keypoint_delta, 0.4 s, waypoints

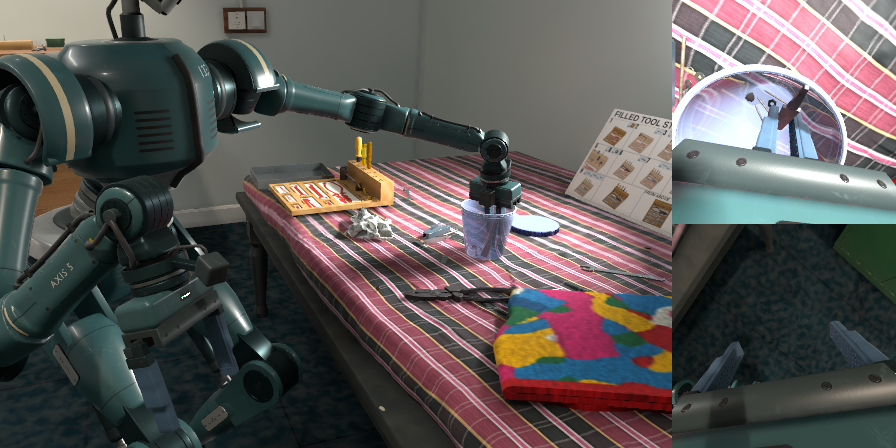R -148 397 560, 29 94 -18, -34 -8 -94, 110. L 382 508 1363, 13 99 11, 71 -1 -70, 15. Base. Camera 575, 0 34 94, 100 0 0

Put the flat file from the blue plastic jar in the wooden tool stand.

L486365487499498511523497493 B500500500
